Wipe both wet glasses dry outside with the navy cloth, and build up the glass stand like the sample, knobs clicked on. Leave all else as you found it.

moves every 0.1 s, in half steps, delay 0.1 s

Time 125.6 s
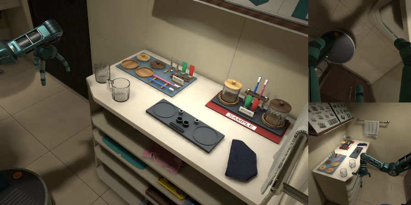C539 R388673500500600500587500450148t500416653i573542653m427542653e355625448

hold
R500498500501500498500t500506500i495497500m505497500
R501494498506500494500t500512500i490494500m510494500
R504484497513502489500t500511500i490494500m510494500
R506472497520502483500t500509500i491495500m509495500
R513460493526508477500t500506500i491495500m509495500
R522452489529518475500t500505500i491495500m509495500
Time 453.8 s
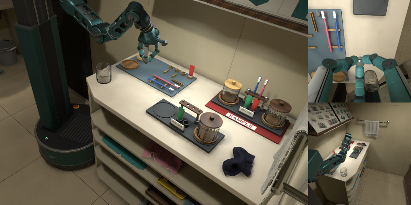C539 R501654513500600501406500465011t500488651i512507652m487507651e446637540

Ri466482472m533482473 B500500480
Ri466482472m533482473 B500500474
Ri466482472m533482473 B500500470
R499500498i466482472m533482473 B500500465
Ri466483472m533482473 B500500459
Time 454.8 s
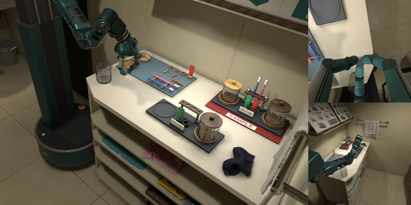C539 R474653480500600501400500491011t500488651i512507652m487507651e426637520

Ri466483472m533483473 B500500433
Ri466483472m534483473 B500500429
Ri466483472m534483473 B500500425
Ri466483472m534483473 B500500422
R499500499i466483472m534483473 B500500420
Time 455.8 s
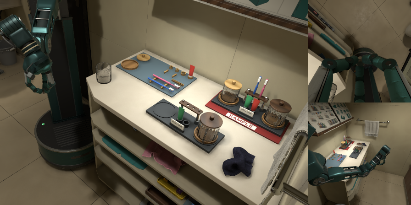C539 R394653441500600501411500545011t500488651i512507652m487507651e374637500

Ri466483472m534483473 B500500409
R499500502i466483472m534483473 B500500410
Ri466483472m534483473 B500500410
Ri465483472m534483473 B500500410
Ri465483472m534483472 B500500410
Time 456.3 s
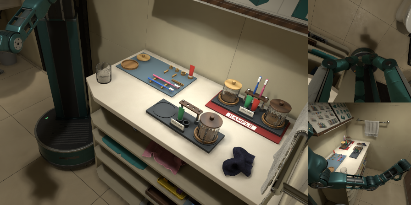C539 R342654441501600501430500572011t500488651i512507652m487507651e342637503

Ri465483472m534483472 B500500411
Ri465483472m534483472 B500500413
Ri465483472m534483472 B500500415
R502500500498500502500i465483472m534483472 B500500417
Ri465483472m534483472 B500500420
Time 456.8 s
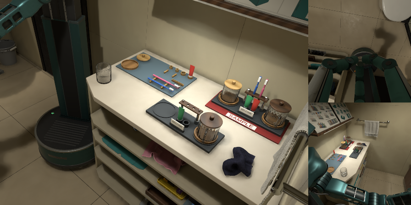C539 R294654457501600500456500590011t500488651i512507652m487507651e313637516

Ri465484472m534483472 B500500424
Ri465484472m534483472 B500499426
Ri465484472m534483472 B500499429
Ri465484471m534483472 B500499433
Ri465484471m534483472 B499499437
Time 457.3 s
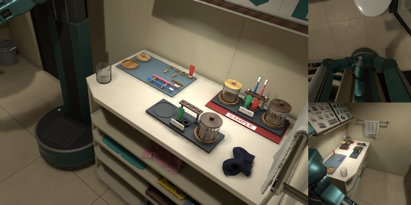C539 R259654481500600500482500598011t500488651i512507652m487507651e294638533

Ri465484472m534483472 B499499441
R502498499i465484472m534483472 B500499446
Ri465484471m534483472 B500499451
Ri465484471m534483472 B500499456
Ri465484471m534483472 B500499461
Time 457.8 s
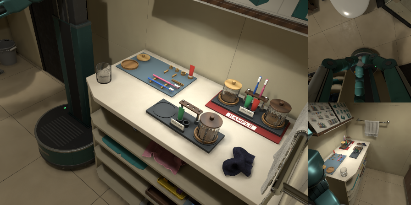C539 R238653505500600500502500600011t500488651i512507652m487507651e283638548

Ri465484471m534483472 B500499465
R501500499i465484471m534483472 B500499471
Ri465484471m534483472 B500499477
Rt500523485i465484471m534483472 B500499483
R503500497i465484471m534483472 B499499488
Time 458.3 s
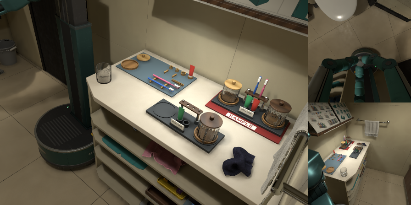C539 R228653520500600500513500599011t500488651i512507652m487507651e278638556

Ri465484472m534483472 B500499493
Ri465484472m534483472 B501499498
Ri465484472m534483472 B503499504
Ri465484472m534483472 B506499511
Ri465484472m535483472 B510500518
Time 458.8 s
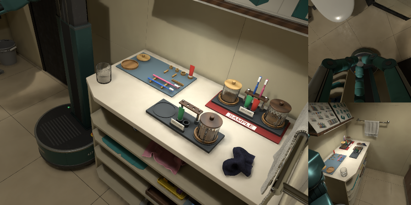C539 R227653521500600500514500599011t500488651i512507652m487507651e277638556

Ri465484472m535483472 B515500524
Ri465484472m535483472 B518500529
Rt500523486i465484472m535483472 B522500535
R500500497i465484471m535483471 B525501542
R500500497i465484471m535483471 B529501548
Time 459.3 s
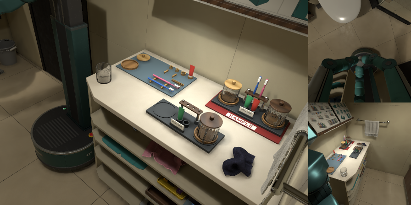C539 R227653504500600500506500600011t500488651i512507652m487507651e274638541

Ri465484471m535483471 B532501553
Ri465484471m535483471 B535502557
Ri465484471m535483471 B538503563
Ri465484471m535483471 B541503566
R503500498i465484471m535483471 B544504568
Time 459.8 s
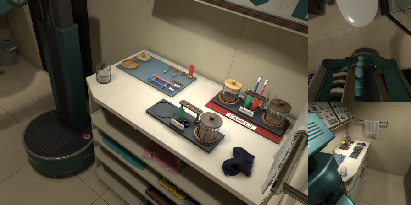C539 R234653468500600500488500599011t500488651i512507652m487507651e274638511

Ri465484471m535483471 B547504571
Ri465484471m535483471 B550504574
Ri465484471m535483471 B552505575
Ri465484471m535483471 B554505579
Ri465484471m535483471 B556506580
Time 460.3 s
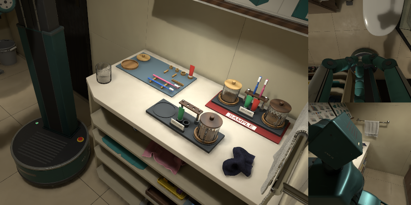C539 R255654419500600500463500593011t500488651i512507652m487507651e283638471

Ri465484471m535483471 B558506581
Ri465484471m535483471 B559506582
R502500498i465484471m535483471 B560506582
Ri465484471m535483471 B561506584
R502498500500498500500i465484471m535483471 B562506585
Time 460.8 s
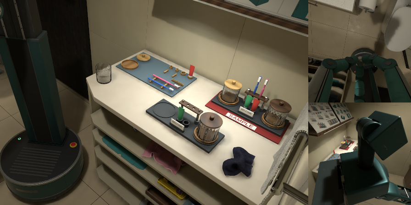C539 R295654370500600500437500578011t500488651i512507652m487507651e306638427

Ri465484471m535483471 B563506586
R504500500500500500500i465484471m535483471 B564506587
Ri465484471m535483471 B564507588
Ri464484471m535483471 B564507588
Ri464484471m535483471 B563506586
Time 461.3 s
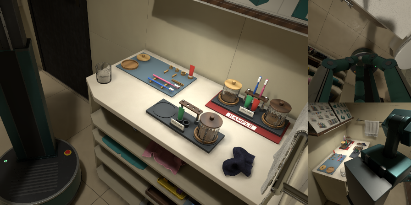C539 R352654333500600500415500553011t500488651i512507652m487507651e344638391

R501498503i464484471m535483471 B563506585
Ri464484471m535483471 B563506586
Ri464484471m535483471 B562506585
Ri464484471m535483471 B561506582
Ri464484471m535483471 B559506581
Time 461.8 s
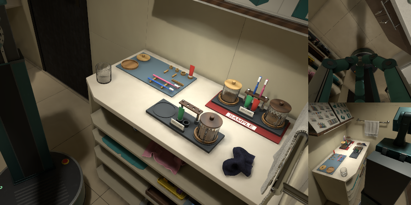C539 R417654317500600500403500523011t500488651i512507652m487507651e391638369

Ri464484471m535483471 B558505577
Ri464484471m535483471 B556505574
Ri464484471m535483471 B555505572
Ri464484471m535483471 B552504569
R498500501i464484471m535483471 B550504564
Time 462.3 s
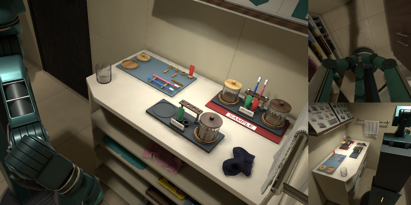C539 R479654321500600500400500493011t500488651i512507652m487507651e438638363

Ri464484471m535483471 B548504561
Ri464484471m535483471 B546503559
Ri464484471m535483470 B543503553
Rt500522486i464484471m535483470 B540502550
R498498501i464484471m535483470 B537502546
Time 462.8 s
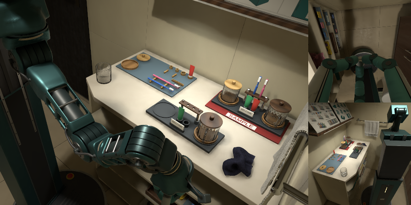C539 R526654338500600500405500469011t500488651i512507652m487507651e475638369

Ri464484471m535483471 B534502542
Ri464484471m535484471 B531501537
R498498501i464484471m535484471 B528501532
Ri464484471m535483471 B524501528
Ri464484471m535483471 B521500525
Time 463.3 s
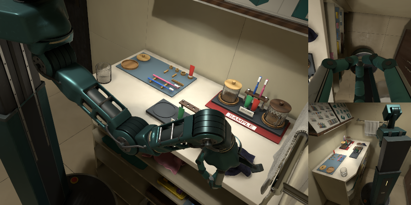C539 R556654356500600500411500454011t500488651i512507652m487507651e499638377

Ri464484471m535484471 B517500519
Ri464484471m535484471 B514500516
R498498498i464484471m535484471 B510500513
Ri464484471m535484471 B507500509
Ri464484471m535484471 B503500506
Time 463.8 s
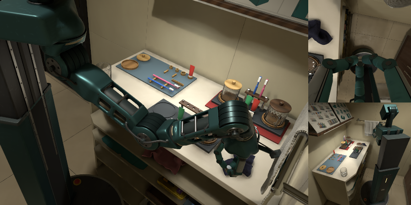C539 R567654363500600500414500448011t500488651i512507652m487507651e508637380

Ri464484471m535484471 B500500507
Ri464485471m535484471 B499500515
Ri464485471m535484471 B500500526
Ri464485471m535484471 B500500537
R502502504i464485471m535484471 B500500546
